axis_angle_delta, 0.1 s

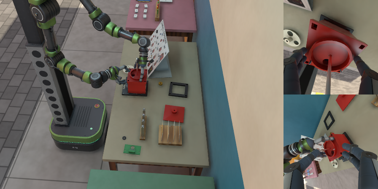R 510 -216 257, 63 46 -62, -33 -56 -76, 58, tips 0 -38 145, 12 37 147, -12 37 146. L 580 -78 160, -24 -6 -97, 31 -95 -2, 121, tips 0 69 146, 12 -68 147, -12 -71 147. Base. Camera 727 -1545 1538, -6 67 -74, 100 8 0

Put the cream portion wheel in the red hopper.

right position: 0.0 0.0 0.0; gripper: 5.8; thumb: 0.0 0.0 0.0; index: 0.0 0.0 0.0; middle: 0.0 0.0 0.0
left position: 0.0 0.0 0.0; gripper: 12.6; thumb: 0.0 0.4 0.0; index: 0.0 -0.3 0.0; middle: 0.0 -0.1 0.0
base: 0.0 0.0 0.0
